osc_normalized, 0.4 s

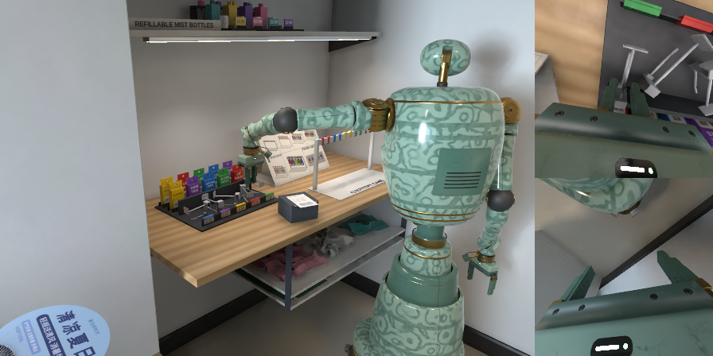R 87 -311 468, 0 0 -100, 98 18 0, 110. L 311 670 890, 1 1 -100, -65 76 0, 24. Base. Camera -1395 764 1500, 94 -9 -33, -9 -100 1

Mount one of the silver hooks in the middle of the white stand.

[0.000, 0.000, 0.000, 0.000, 0.000, 0.000, -1.00, 0.003, 0.000, -0.031, 0.000, 0.000, 0.000, 0.57, 0.000, 0.000, 0.000]
